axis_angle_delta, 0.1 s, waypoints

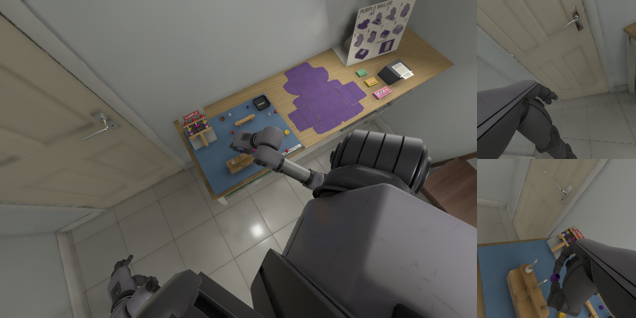R 321 -291 984, 0 0 -100, 100 8 0, 5, tips 16 31 108, 22 57 110, 5 44 66, -12 41 59, -27 39 54. L 390 290 1015, 0 0 -100, -100 0 0, 96, tips 15 12 123, 26 -105 124, 5 -106 125, -16 -106 122, -40 -102 103. Base. Camera 187 -45 1710, 16 -27 -95, -86 -51 0

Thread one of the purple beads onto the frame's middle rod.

right position: -0.1 0.6 -0.4; rotation: -0.20 -0.63 -0.75 0.3; gripper: 0.0; thumb: 0.1 0.3 -0.1; index: 0.0 -0.3 -0.1; middle: 0.0 0.0 0.1; ring: 0.0 0.0 0.0; little: 0.0 0.0 0.0
left position: 0.0 0.0 0.0
base: 0.0 0.0 0.0
